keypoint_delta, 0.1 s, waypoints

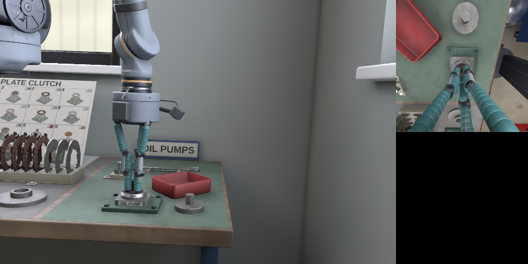R -130 220 782, -1 100 -1, 68 0 -74, 9. Base. Camera 1129, 0 13 99, 100 -4 0

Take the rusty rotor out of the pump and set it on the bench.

R500474501506499493493499506 B500501500
